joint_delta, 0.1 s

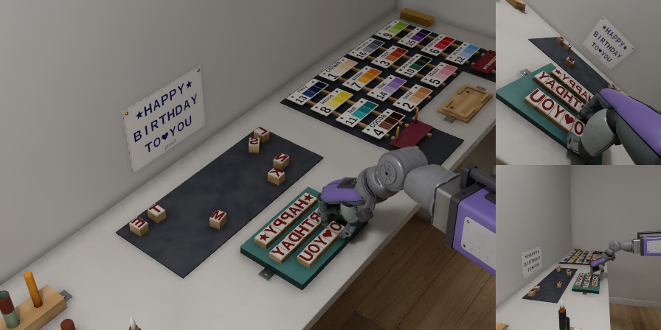R joints 8 84 18 12 -49 -21, 650 -36 834, 0 0 -100, 99 14 0, 7, tips 16 28 121, 15 69 123, 7 32 70, -8 28 64, -17 31 56. Torso joints 584. Base. Camera 82 682 1743, 58 -51 -64, -67 -74 -2

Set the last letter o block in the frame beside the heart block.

R499497500499503501502t500499500i500501500m500500500r500500500l501500501 B500500500
